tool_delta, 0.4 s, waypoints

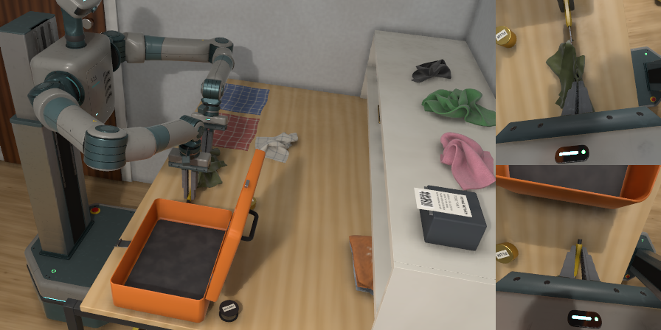R -130 1031 1287, 0 100 0, -98 0 18, 14. L -92 1024 1498, -6 94 -34, -98 0 18, 3. Base. Camera 1068, 4 57 82, 100 -6 0

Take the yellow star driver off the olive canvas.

R508501498500500500486 L498500499499500501497 B500500500
